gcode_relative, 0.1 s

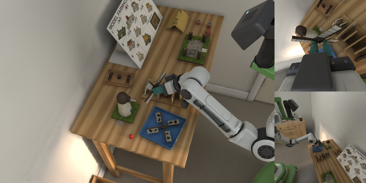R 786 227 982, 68 25 -69, -7 -91 -40, 21. Camera 346 726 1983, 42 -36 -83, -74 -67 -8

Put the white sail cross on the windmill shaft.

G91 G1 X-4.5 Y12.8 Z-9.1 A-4.5 B-1.5 C4.8 S0.0
